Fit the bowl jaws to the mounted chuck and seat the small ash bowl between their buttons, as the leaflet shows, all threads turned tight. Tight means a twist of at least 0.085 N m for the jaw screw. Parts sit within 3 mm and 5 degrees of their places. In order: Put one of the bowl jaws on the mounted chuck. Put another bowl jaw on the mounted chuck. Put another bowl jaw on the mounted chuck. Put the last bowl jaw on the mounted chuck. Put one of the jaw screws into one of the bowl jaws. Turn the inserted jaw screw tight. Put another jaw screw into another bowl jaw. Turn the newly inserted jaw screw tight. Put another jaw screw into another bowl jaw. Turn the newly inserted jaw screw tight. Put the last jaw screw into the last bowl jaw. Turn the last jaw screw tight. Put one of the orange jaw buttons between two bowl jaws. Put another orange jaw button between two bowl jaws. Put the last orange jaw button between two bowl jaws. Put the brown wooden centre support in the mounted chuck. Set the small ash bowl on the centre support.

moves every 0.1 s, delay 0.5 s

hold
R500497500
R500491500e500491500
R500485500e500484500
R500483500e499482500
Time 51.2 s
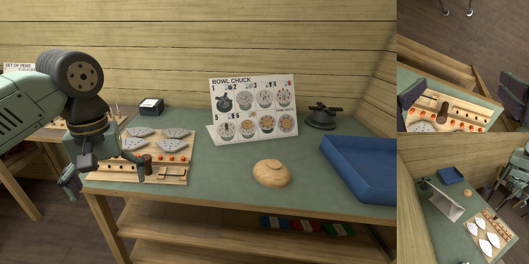C531 R448575319500600500405500470120e408546245 E482531

R500489500e500488500
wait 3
B502498499
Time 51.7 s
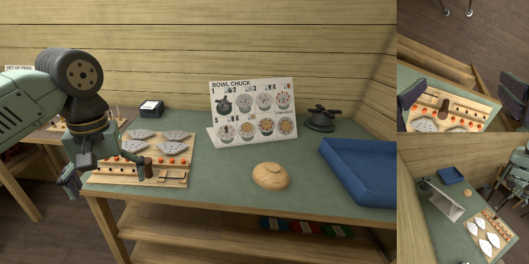C531 R448574319500600500405500470120e408546245 E482531

B506494498
B511488497
B516482495
B520477493
B525473492
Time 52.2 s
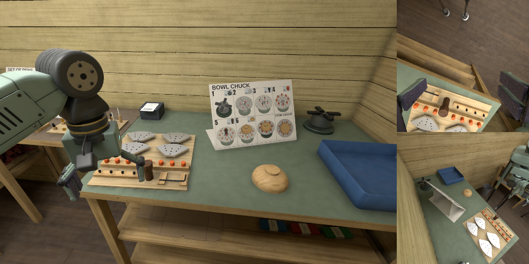C531 R448574319500600500405500470120e408546245 E482531

B528469491
B532465490
B534463489
B536459488
B538457488
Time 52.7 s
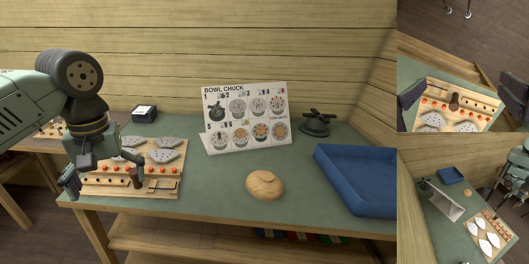C531 R448574319500600500405500470120e407546243 E482531

B538457488
B538458488
B537459488
B537459488
B535461488
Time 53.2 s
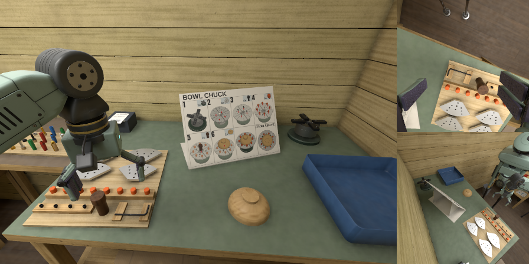C531 R448574319500600500405500470120e406545242 E482531

B533463489
B531466490
B527470492
B523474493
B519479494
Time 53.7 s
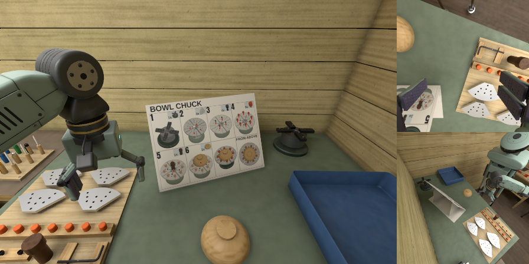C531 R448574319500600500405500470120e406545242 E482531

B514485495
B509490497
B504495499
hold
hold
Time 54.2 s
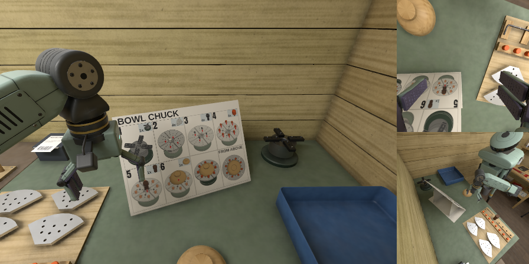C531 R448574319500600500405500470120e408545245 E482531

hold
hold
hold
E510511
E529534
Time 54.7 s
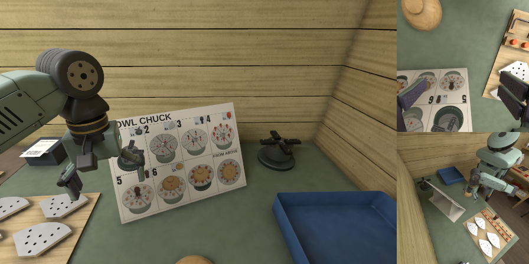C531 R448574319500600500405500470120e408545245 E482531

E549557
E555565
E542549
hold
hold
hold
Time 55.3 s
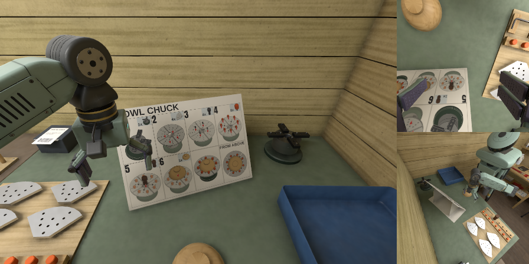C535 R454573323500600500403500476120e409544251 E486535

hold
hold
hold
R491502501500495500500
R481505503500488500488
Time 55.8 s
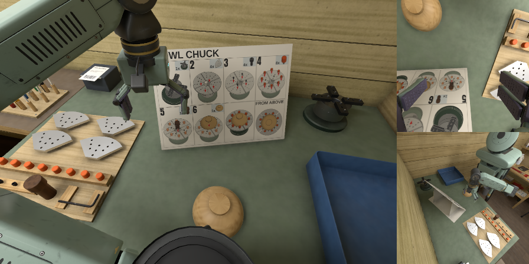C547 R471568332500600500400500493120e415539269 E496547

R468508505500480500500
R456510507500473500500
R448512508500468500500e495501474
R445514508500466500500
R444514508500466501500
R444515509500465501500
R442515509501464501500
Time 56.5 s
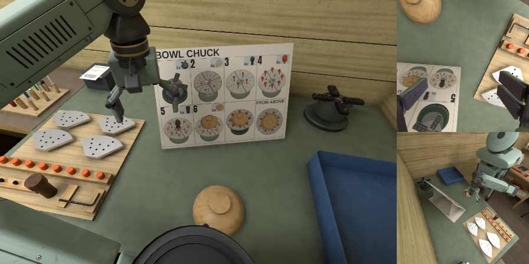C547 R464570333500600500403500477116e413540265 E496547

R443515509501465501500
R444516509500465501500
R444517509500465501500
R443517509501465501500
R444517509501465501500
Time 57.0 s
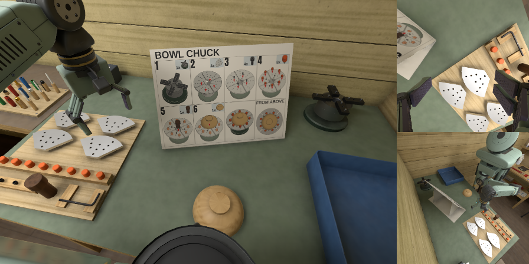C547 R434578337501600499436500424108e411542254 E496547

R446518510500466501500
R448520509500468502500
R453520508501471502500
R462517507501477501500
R476515505500485501500
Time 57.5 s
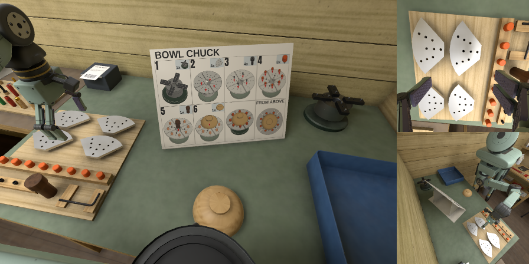C547 R403586342501600499497500400108e410545254 E496547

R485513504500490501500
R494507503
hold
hold
R500500500
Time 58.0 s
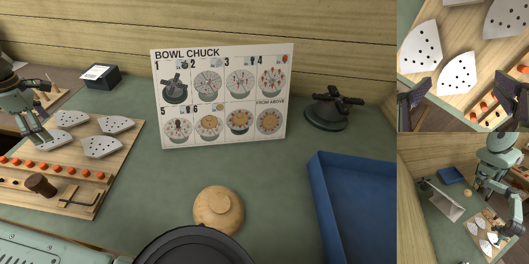C547 R377596346501600500550499414108e410550263 E496547

R500501500
R500506500
R500511501
R500514501500499501500
R501514501
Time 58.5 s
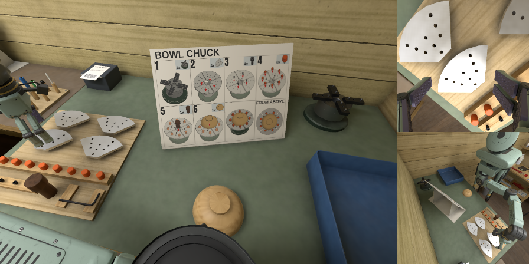C547 R373600347500600500558500418108e410552265 E496547

R500511500
R500509500
R500506500
R500504500500500500479
hold
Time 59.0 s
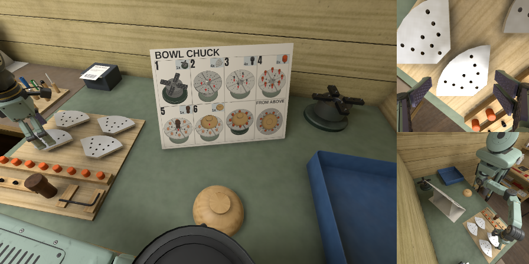C547 R373604347500600500558500419108e409554265 E496547

hold
hold
hold
hold
hold
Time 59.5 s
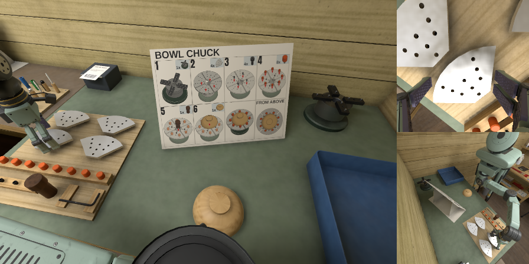C547 R373608347499600500558500419107e409555264 E496547

hold
Re498510500
R500499500e497516501
R500495500e499506502
R500488500e502493501
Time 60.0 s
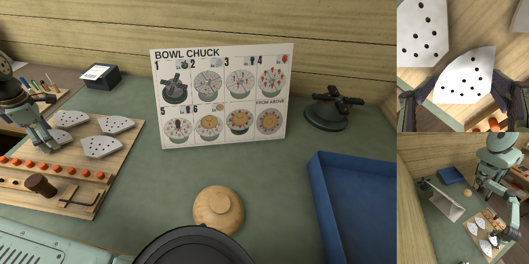C547 R373609347499600500558500419098e409556264 E496547

R503481493e501488494
R505477484500499500500
R514473473501496499500
R525469463500493499500
R537468458500491499500
